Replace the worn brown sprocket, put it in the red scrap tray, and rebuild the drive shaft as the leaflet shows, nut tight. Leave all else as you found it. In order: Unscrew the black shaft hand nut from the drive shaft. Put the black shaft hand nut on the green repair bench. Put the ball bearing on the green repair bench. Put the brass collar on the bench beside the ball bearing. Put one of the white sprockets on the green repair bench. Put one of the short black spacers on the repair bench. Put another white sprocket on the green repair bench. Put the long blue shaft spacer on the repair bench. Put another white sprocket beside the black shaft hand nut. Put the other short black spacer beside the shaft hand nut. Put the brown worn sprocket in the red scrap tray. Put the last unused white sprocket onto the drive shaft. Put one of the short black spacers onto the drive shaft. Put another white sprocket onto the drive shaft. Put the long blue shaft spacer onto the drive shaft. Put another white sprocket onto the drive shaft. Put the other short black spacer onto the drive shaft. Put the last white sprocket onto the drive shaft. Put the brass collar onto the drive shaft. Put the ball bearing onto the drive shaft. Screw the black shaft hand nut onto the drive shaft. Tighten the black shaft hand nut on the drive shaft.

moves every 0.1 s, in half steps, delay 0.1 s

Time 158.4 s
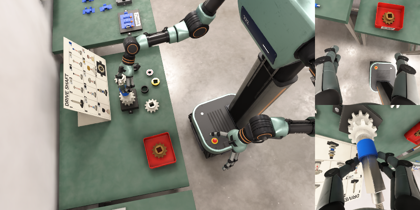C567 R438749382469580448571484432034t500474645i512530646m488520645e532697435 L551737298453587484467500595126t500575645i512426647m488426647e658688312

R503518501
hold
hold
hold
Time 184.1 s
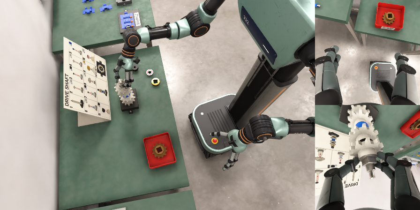C567 R439735383466577446572484432035t500473645i512529647m488521645e534698438 L551737297453587484467500595126t500575645i512426647m488426647e658688312

Rt500504499i500494499m500499500
R501496502t500499500i500499500m500500499
R501494502t500498500i500502500m500502500
R503492501t500497500i500503500m500503500
R507490507t500496500i500504500m500504501
R514490515t500494500i500506500m500510501
R521486522i500503499m500510501
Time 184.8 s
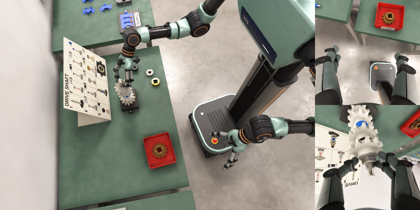C567 R439734383466577446572484432041t500470645i512532647m488523645e534698438 L551737297453587484467500595126t500575645i512426647m488426647e658688312

R525482527t500496500m500509500
R532480539m500505500
R540482548t500496500i500503500m500506500
R545496547505498497500t500496500
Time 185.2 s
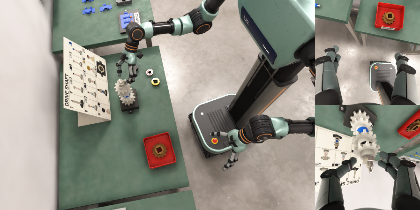C567 R444730389466577446572485432052t500465645i512535646m488533646e538700445 L551737297453587484467500595126t500575645i512426647m488426647e658688312

R547514543512494492500
R546540534520492490500
R547562529527490487500m500501501
R550572522531488485500
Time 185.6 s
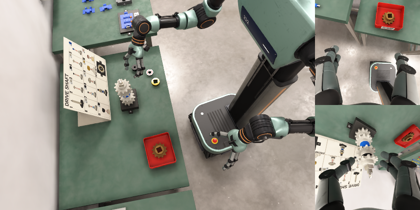C567 R453734398471583452573487433059t500461645i512538647m488537646e543701452 L551737298453587484467500595126t500575645i512426647m488426647e658688312

R550574522532486484500
R551574524533486485500
R551576524533488485500
R551576524533488485500
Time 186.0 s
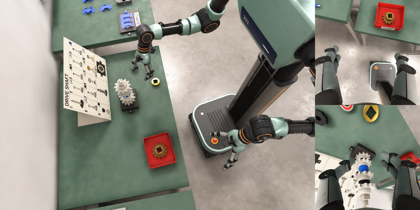C567 R464750404484594470579494438060t500461645i512538647m488538647e548703447 L551737297453587484467500595126t500575645i512426647m488426647e658688312

R548572523531488485500
R542564521527490487500
R535552518522492490500
R526538511516494492500
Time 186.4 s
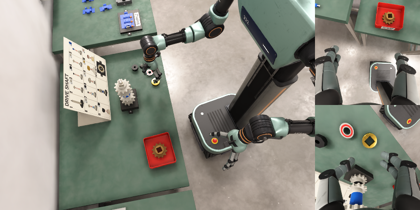C567 R473765409496599491583498444060t500461645i512538647m488538647e551705440 L551737297453587484467500595126t500575645i512426647m488426647e658688312

R518524510511496495500
R509510503506498498500
R506502501
hold
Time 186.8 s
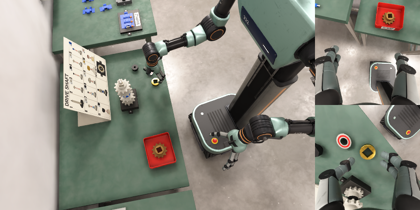C567 R477771411500600500585500447060t500461645i512538647m488538647e552705437 L551737297453587484467500595126t500575645i512426647m488426647e658688312

hold
hold
R501512502
R501526502
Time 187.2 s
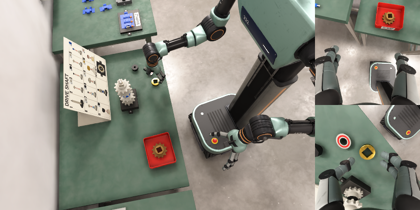C567 R477772411500600500585500447060t500461645i512538647m488538647e553705437 L551737297453587484467500595126t500575645i512426647m488426647e658688312

R501536502
R501538502t500504501i500496500m500496500
R501532502t500512501i500488500m500488500
R501522502t500503500i500497500m500497500
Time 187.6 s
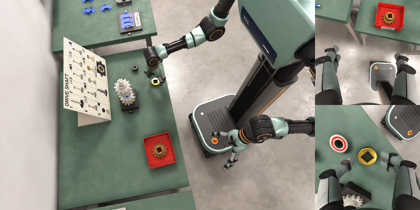C567 R478780411500600500585500447057t500463645i512537647m488536647e551704436 L551737297453587484467500595126t500575645i512426647m488426647e658688312

R501516502t500502500i500498500m500497500
R503512501t500501500i500499500m500499500
R503506501t500507499i500495499m500495499
Rt500510498i500492499m500492499
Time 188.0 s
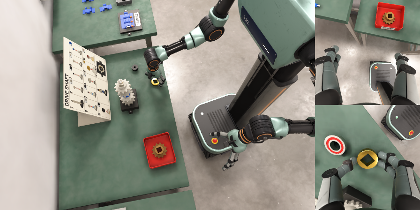C567 R477783411500600500585500447047t500467646i512532647m488531647e550704436 L551737297453587484467500595126t500575645i512426647m488426647e658688312

R501500502t500510498
Rt500510498i500493499m500493499
Rt500511497i500492498m500492498
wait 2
Rt500510498
R503488501
R503470501
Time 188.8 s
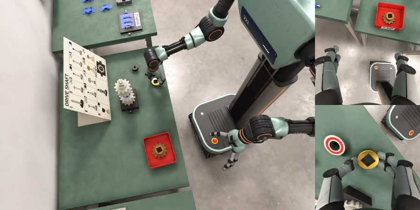C567 R477783411500600500585500447042t500470645i512530646m488530647e550704436 L551737297453587484467500595126t500575645i512426647m488426647e658688312

R496444498
R490414492
R477398484500498500500
R467398474
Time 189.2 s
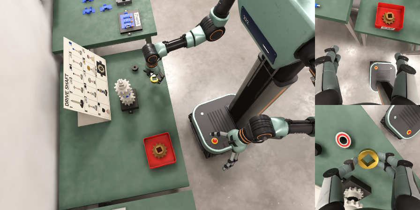C567 R476770410499600500585500447043t500470645i512530646m488530647e552704436 L551737298453587484467500595126t500575645i512426647m488426647e658688312

R455400467
R449400462500498500500
R448400460500496500500
R452404462
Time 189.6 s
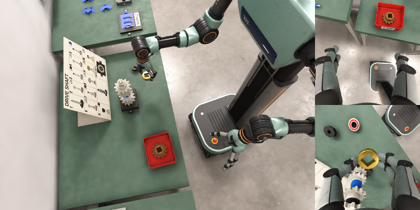C567 R466749402499600500586500448042t500470645i512530646m488530647e543701430 L551737297453587484467500595126t500575645i512426647m488426647e658688312

R452402462500496500500
R450402463
R447404463500498500500
R442412459499498498500
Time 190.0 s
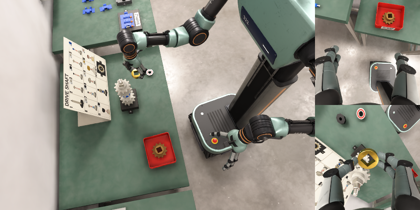C567 R456729394500600500587500450042t500470645i512530646m488530647e530693422 L551737297453587484467500595126t500575645i512426647m488426647e658688312

R440430455500496500500
R439458454
R449484462
R464494473
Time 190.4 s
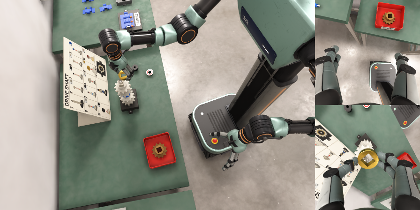C567 R443718385500600500588500452042t500470645i512530646m488530647e516680414 L551737297453587484467500595126t500575645i512426647m488426647e658688312

R479498485
hold
hold
R504498502
